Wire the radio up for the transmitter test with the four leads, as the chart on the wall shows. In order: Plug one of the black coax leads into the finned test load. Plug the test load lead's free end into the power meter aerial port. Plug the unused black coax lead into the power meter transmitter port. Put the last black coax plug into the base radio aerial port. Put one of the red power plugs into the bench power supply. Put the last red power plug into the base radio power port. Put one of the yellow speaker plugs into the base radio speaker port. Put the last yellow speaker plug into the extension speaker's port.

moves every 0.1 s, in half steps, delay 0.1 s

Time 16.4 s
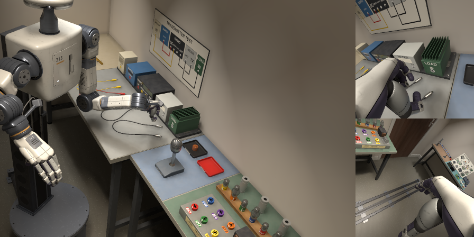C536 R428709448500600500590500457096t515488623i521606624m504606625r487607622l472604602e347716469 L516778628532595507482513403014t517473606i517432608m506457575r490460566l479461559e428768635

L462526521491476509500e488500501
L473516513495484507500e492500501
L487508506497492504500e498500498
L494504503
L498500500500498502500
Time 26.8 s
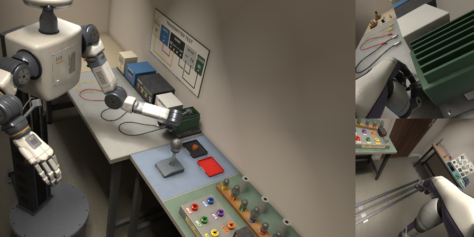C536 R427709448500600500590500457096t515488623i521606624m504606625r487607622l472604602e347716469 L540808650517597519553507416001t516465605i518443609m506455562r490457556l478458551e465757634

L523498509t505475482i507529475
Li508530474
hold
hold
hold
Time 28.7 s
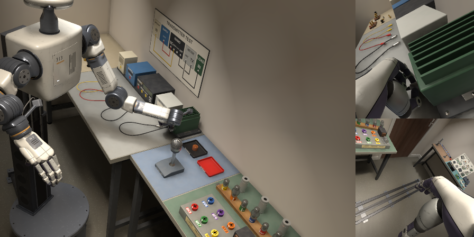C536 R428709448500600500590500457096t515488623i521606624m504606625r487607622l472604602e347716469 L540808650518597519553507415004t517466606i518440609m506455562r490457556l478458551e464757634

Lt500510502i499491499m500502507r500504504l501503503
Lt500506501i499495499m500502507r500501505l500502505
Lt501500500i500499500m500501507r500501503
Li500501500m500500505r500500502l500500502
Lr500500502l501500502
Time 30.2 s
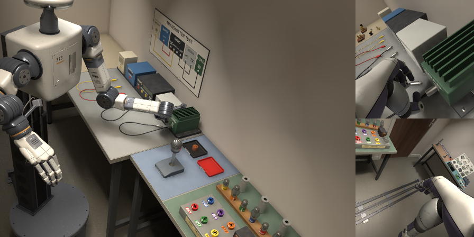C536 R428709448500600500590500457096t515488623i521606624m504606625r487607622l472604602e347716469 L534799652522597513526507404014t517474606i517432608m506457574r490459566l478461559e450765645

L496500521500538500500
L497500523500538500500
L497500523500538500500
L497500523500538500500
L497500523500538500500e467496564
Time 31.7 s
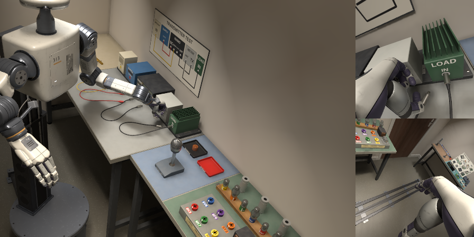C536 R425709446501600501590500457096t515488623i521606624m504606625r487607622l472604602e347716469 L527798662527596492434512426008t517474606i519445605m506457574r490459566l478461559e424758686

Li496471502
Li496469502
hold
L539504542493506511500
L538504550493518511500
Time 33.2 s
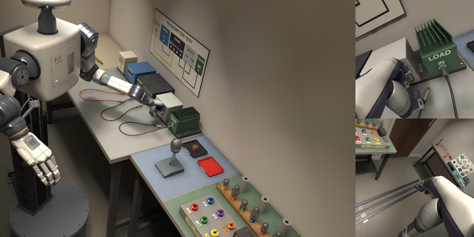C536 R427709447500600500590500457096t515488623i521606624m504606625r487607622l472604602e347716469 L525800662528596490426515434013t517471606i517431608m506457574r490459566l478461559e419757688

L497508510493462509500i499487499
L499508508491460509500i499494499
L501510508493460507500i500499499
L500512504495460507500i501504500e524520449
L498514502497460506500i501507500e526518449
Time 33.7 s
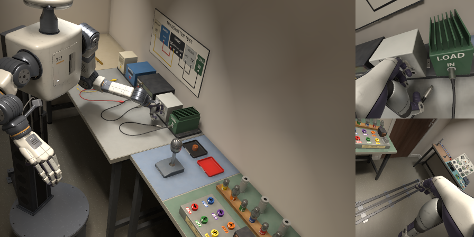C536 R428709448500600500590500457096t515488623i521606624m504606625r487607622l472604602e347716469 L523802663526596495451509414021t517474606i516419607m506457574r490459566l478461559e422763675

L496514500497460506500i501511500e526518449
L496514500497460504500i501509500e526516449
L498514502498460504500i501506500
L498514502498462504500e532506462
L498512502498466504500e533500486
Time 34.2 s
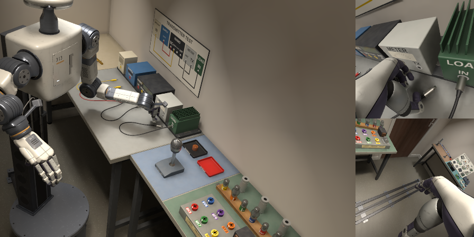C536 R428709448500600500590500457096t515488623i521606624m504606625r487607622l472604602e347716469 L523805664523597501484505401015t517474606i517431608m506457574r490459566l478461559e429767662

L498508500498480502500i500501500e522498499
Le508498503
hold
hold
L500502500
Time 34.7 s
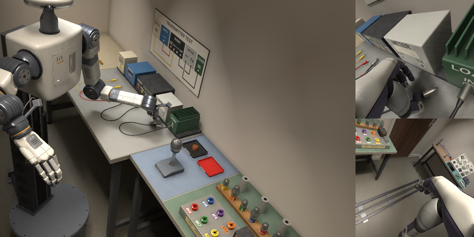C536 R428709448500600500590500457096t515488623i521606624m504606625r487607622l472604602e347716469 L522807664521598503496504400014t517474606i517432608m506457574r490459566l478461559e432766663

L506516497
L511532493500498500500
L511538489
L509536489
L505532493
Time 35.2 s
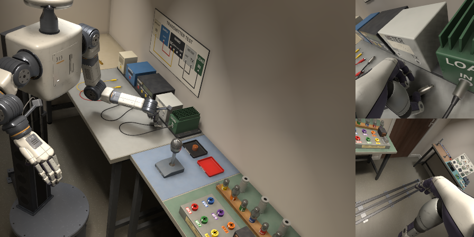C536 R428709448500600500590500457096t515488623i521606624m504606625r487607622l472604602e347716469 L524813662521598503497504400014t517474606i517432608m506457574r490459566l478461559e434767660

L502526498
L500522498
L500518498
L500510500
Lt501500501
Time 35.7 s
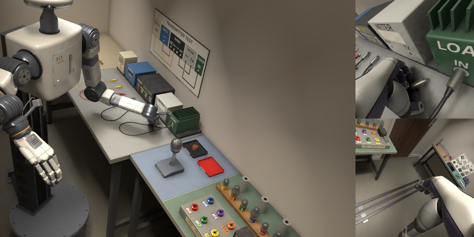C536 R427709448500600500590500457096t515488623i521606624m504606625r487607622l472604602e347716469 L525819661521598503497504400014t517473605i517432608m506457574r490459566l478461559e434767659

L500506502
Lt501501502
hold
Lt501496501i501505500
Li500505500
Li500505500
Li500505500
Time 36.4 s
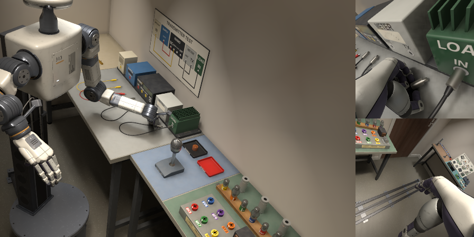C536 R427709448500600500590500457096t515488623i521606624m504606625r487607622l472604602e347716469 L524819661521598503497504400009t517471606i518437608m506457574r490459566l478461559e434767659

Lt500497501i500505500
Lt500501501i501505500
Lt500502501i501505500
Lt500500501i500501499
Lt501488496i502510494m500500498r500500499l501500499
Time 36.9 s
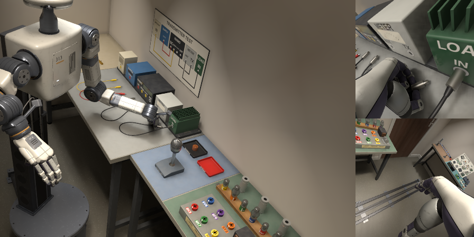C536 R427709448500600500590500457096t515488623i521606624m504606625r487607622l472604602e347716469 L525819661521598503497504400006t517471606i519443608m506457574r490459566l478461559e434767659

Lt503476488i504519485m500500497r500500497l501500497
Lt504470481i506525479m500500497
Lt504473482m500500497r500500497l501500497
Lt504472482i506526479m500500497r500500497
Lm500500497l500500498
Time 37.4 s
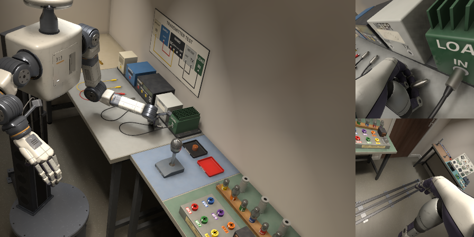C536 R428709448500600500590500457096t515488623i521606624m504606625r487607622l472604602e347716469 L525819661521598503497504400000t518465605i519443607m506456570r491459561l479461555e434767658

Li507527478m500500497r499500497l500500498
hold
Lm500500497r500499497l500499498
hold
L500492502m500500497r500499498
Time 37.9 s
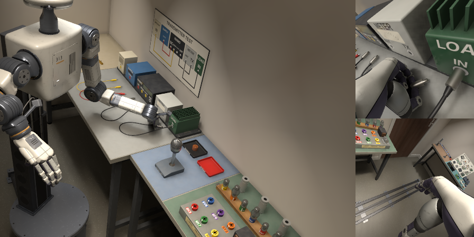C536 R428709448500600500590500457096t515488623i521606624m504606625r487607622l472604602e347716469 L525819661521598503497504400000t518465605i519443607m506456565r490459557l479460552e434767658

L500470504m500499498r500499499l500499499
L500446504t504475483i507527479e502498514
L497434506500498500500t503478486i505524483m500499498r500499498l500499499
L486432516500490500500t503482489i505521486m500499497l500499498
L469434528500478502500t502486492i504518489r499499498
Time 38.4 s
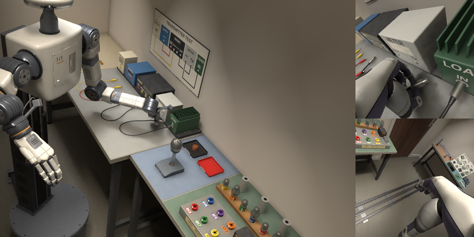C536 R428709448500600500590500457096t515488623i521606624m504606625r487607622l472604602e347716469 L523806663521598504500504400001t517465605i519443608m506455562r490458555l478458550e434767661

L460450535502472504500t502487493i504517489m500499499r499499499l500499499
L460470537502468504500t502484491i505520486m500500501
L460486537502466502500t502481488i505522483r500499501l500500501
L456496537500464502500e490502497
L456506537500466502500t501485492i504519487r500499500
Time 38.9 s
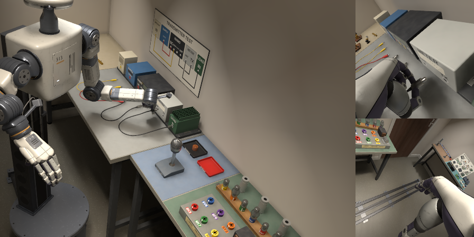C536 R428709448500600500590500457096t515488623i521606624m504606625r487607622l472604602e347716469 L512798673517598510529505404002t518465605i519443608m506455562r490456555l478458550e431767660

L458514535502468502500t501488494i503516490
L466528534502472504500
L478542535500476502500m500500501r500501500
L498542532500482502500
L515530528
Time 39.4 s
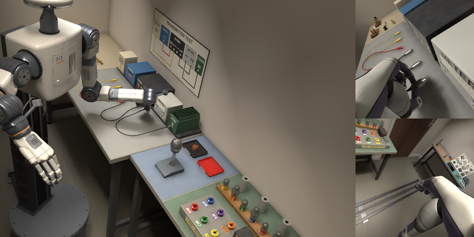C536 R428709448500600500590500457096t515488623i521606624m504606625r487607622l472604602e347716469 L505806682512598514550506414002t517466606i519443609m506455562r490457555l478458550e429768658

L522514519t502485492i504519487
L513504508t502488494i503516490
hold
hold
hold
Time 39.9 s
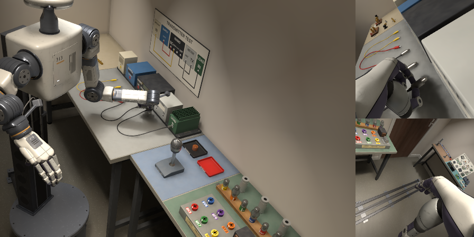C536 R428709448500600500590500457096t515488623i521606624m504606625r487607622l472604602e347716469 L508808685512598515551507414002t518466606i518443609m506455562r490457555l478458550e432767658

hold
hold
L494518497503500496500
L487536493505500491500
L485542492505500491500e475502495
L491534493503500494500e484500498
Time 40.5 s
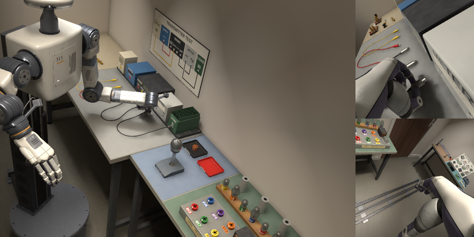C536 R428709448500600500590500457096t515488623i521606624m504606625r487607622l472604602e347716469 L506813684515597517551507414002t518466606i518443609m506455562r490457555l478458550e429768657

L496530497e492500499
L498524498
L498514500
hold
hold
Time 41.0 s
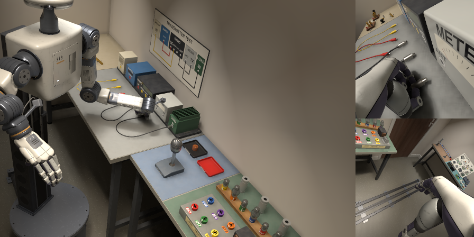C536 R428709448500600500590500457096t515488623i521606624m504606625r487607622l472604602e347716469 L506818684517597518551507414002t518466606i518443609m506455562r490457555l478458550e428768657

hold
hold
Lt500494497i502509495
Lt499500500i500501500
Lt500502500i500498500
Lt500504500i499497500
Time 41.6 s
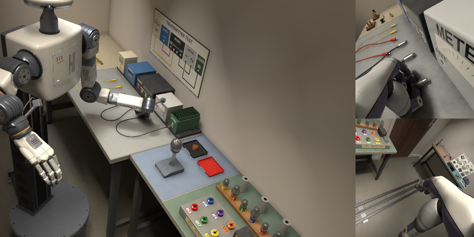C536 R428709448500600500590500457096t515488623i521606624m504606625r487607622l472604602e347716469 L505818684517597518551507414004t518467606i518441609m506455562r490457555l478458550e428768657

L500502500t500509501i499490499m500501503r500501502l500501501
Lt499510501i499490498m500501506r500502506l501503503
Lt499507501i499494499m500500506r500501504l501503504
Li500499500m500500506r500503504l501501506
Lt499502500i500501500m500501505r500502504
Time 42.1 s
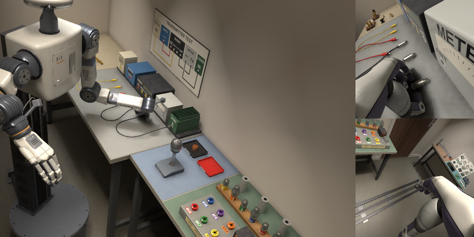C536 R428709448500600500590500457096t515488623i521606624m504606625r487607622l472604602e347716469 L505818684517597518551507414018t518476606i517431608m506455569r490459560l478461554e428768657

Lm500501504l501500503
L500504498t499502501i500501500r500500502l500500502
L500506498r500500502
L500508500m500500501l500500501
L500508500r500499501
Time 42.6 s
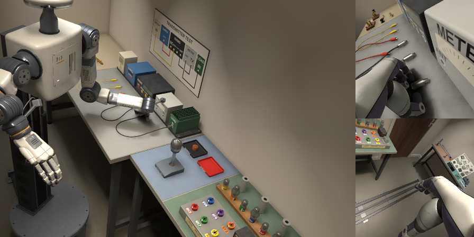C536 R427709448500600500590500457096t515488623i521606624m504606625r487607622l472604602e347716469 L505818684518597518551506414017t517476605i517432608m506457573r490461565l478461559e428768657

Lr500499501
hold
L500508500t498502502
hold
L502502504502502502500t498502503
L505500505502506502500
L503504506
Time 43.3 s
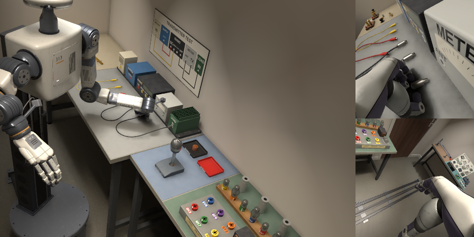C536 R427709448500600500590500457096t515488623i521606624m504606625r487607622l472604602e347716469 L506818684518597518551506414016t516476607i517432608m506457574r490460566l478461559e427768657

L502510504t500502502
L500512502
Lt501501502
Lt502501502
hold
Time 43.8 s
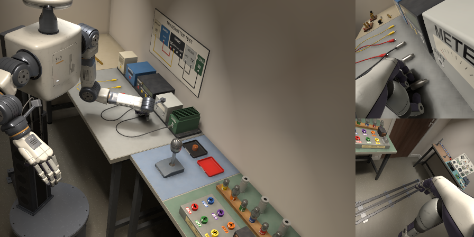C536 R427709448500600500590500457096t515488623i521606624m504606625r487607622l472604602e347716469 L506818684519597517549506413016t516476606i517432608m506457574r490460566l478461559e427768657

Lt502502502
Lt502496501i501505500
Lt502495500
Li500505500
Lt501496500i500505500
L501508506i501505500
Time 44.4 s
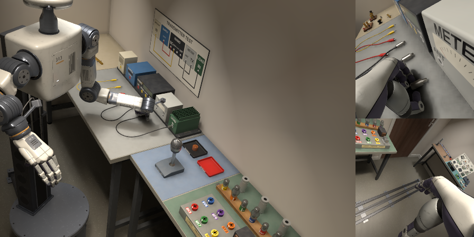C536 R427709448500600500590500457096t515488623i521606624m504606625r487607622l472604602e347716469 L506819684518597517549506413010t517472605i518438608m506457574r490460566l478461559e427768657

Lt500501501i501505500
Lt500503501i501505500
Lt500503501i500505500
Li500505500
Lt501495500i501505497
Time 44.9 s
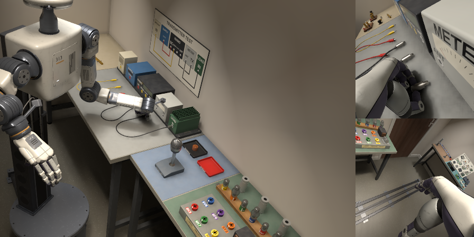C536 R427709448500600500590500457096t515488623i521606624m504606625r487607622l472604602e347716469 L506819684518597518549507413007t517473605i519446609m506457574r490460566l478461559e427768657

Lt502483495i504515489m500500497r500499498l501500498
Lt503473487i506522479r500500497
Lt503473484i507525476m500500497r500500497l501500497
Lt503472482i507528474m500500497r500500497
L498506504500500500500m500500497r500500497l501500498
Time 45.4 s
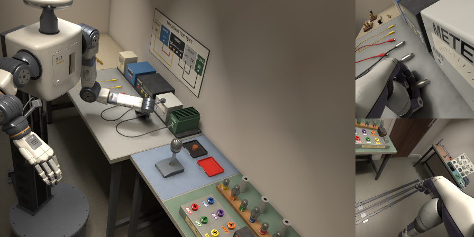C536 R428709448500600500590500457096t515488623i521606624m504606625r487607622l472604602e347716469 L506819684518597518549507413001t518466605i519444608m507456570r490460562l479461556e428768657

Lm500500497r500500497l500500498
Li508531473m500500497r500500497l500500498
hold
Lm500500497r500499497l500499498
hold
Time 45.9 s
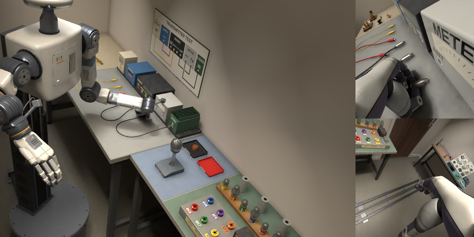C536 R428709448500600500590500457096t515488623i521606624m504606625r487607622l472604602e347716469 L506819684519597518549506413000t518465605i518443608m507456566r490460558l479460553e427768657

L498494504
L498476504t503476483m500499498r499499499l500499499
L498456500t503478484i508531474
L493444495t502481487i507529478m500499498r500499498l500499498
L486452488500498502500t501485490i506526482m500499498r500499498
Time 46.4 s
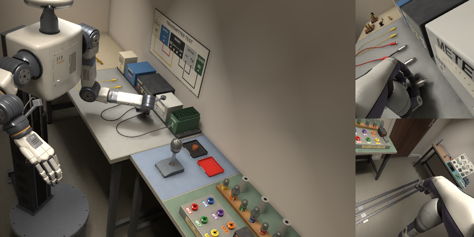C536 R428709448500600500590500457096t515488623i521606624m504606625r487607622l472604602e347716469 L506811684518597517549506413001t518465605i518442609m507455563r490458556l478459551e426768658

L480474482498494504500t500489493i505523486m500499498l500499498
L488492487t500492495i505521487r500498499l500499499
L510502503t500491494m500500501e515498504
L522504512500498500500e521498510
Lr499500501l500501501
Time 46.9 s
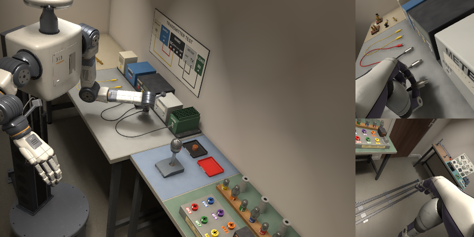C536 R428709448500600500590500457096t515488623i521606624m504606625r487607622l472604602e347716469 L505808683516597517551507415002t518466606i518444610m507455562r490456554l478457549e428768657

hold
hold
L511498507
L524498515
L530498519
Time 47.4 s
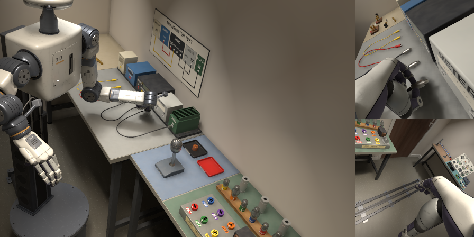C536 R427709448500600500590500457096t515488623i521606624m504606625r487607622l472604602e347716469 L508808684516597517552507415002t518466606i518444610m507454562r489457555l477458550e431767658

L528500517
L522500512
L517498508
L513498507
L511500507
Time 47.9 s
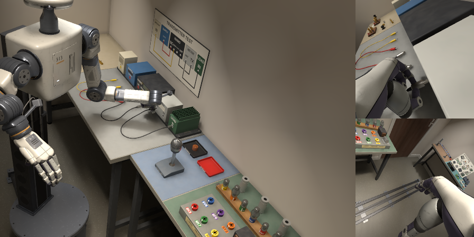C536 R428709448500600500590500457096t515488623i521606624m504606625r487607622l472604602e347716469 L513807688516597517552507415002t518466606i518444610m507454562r489457555l477458550e436767659

L511502507
L511500505
L511498505t500488493i505521485
L515498506t501485491i506524482
L517500508t502482489i506526479
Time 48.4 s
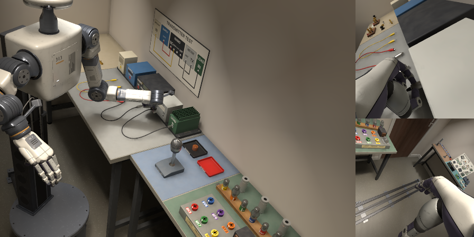C536 R427709448500600500590500457096t515488623i521606624m504606625r487607622l472604602e347716469 L515807689516597517552507415002t516466606i518444610m507454562r489457555l477458550e438766659

L519500508t503479487i507528476
L521498506t504477484i508530473
L523498505502502498500t505475482i508531470
L523498505
Lt507475482i508532472
